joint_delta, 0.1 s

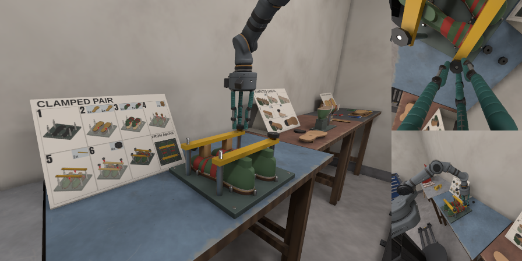R joints -56 74 58 71 -16 60 -17, 591 -17 146, 0 0 -100, 29 96 0, 35. Torso joints 838. Base. Camera 147 557 311, 76 -60 -26, -62 -79 0

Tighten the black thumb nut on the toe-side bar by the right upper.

R468533515467494520782493 B500500500
